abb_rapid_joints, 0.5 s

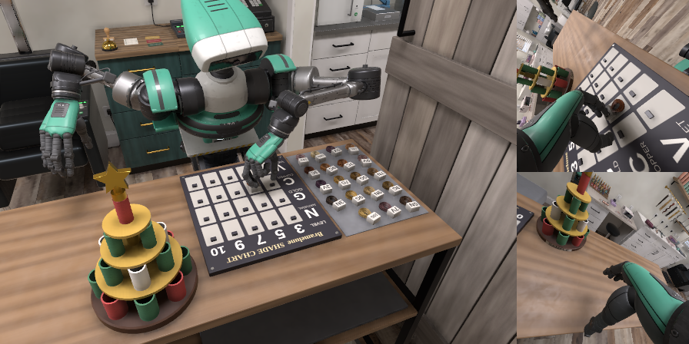R joints 79 131 -32 129 106 -72 35, 366 -436 1023, 1 -1 -100, 92 -38 1, 96, tips 15 -12 123, 21 106 124, 4 106 125, -13 107 122, -28 104 102. L joints 122 42 -89 114 106 -63 -22, 466 7 909, 18 10 -98, 2 99 11, 36, tips 15 -20 124, 23 -70 125, 6 -73 126, -10 -41 66, -22 -39 60. Torso joints 116. Base. Camera 1183 -272 1503, -75 28 -60, 35 94 0
T_ROB_R: MoveAbsJ [79.3,130.9,-32.1,129.0,106.0,-72.5,35.4], vmax, fine, tool0;
T_ROB_R: g_MoveTo 96.0;
T_ROB_R: Set_thumb [15.0,-12.0,123.1];
T_ROB_R: Set_index [21.1,105.6,124.2];
T_ROB_R: Set_middle [4.0,106.3,125.3];
T_ROB_R: Set_ring [-12.5,106.7,121.6];
T_ROB_R: Set_little [-28.2,104.4,102.2];
T_ROB_L: MoveAbsJ [122.5,41.9,-89.1,114.0,106.2,-63.1,-22.2], vmax, fine, tool0;
T_ROB_L: g_MoveTo 36.2;
T_ROB_L: Set_thumb [14.7,-20.4,124.3];
T_ROB_L: Set_index [23.0,-70.0,124.8];
T_ROB_L: Set_middle [6.4,-73.2,125.5];
T_ROB_L: Set_ring [-10.3,-40.6,66.3];
T_ROB_L: Set_little [-21.5,-38.8,59.5];
Set_torso [116.1];
Set_base [0.0,0.0,0.0];

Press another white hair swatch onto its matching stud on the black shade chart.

T_ROB_R: MoveAbsJ [79.1,130.8,-31.9,128.9,105.9,-72.5,35.5], vmax, fine, tool0;
T_ROB_L: MoveAbsJ [123.3,46.3,-87.6,105.6,111.1,-68.3,-31.4], vmax, fine, tool0;
T_ROB_L: g_MoveTo 38.2;
T_ROB_L: Set_thumb [14.8,-20.3,124.3];
T_ROB_L: Set_index [23.7,-73.0,125.5];
T_ROB_L: Set_middle [6.4,-73.3,125.5];
T_ROB_L: Set_ring [-10.4,-40.3,65.7];
T_ROB_L: Set_little [-21.2,-38.8,59.7];
Set_base [0.1,0.1,0.0];
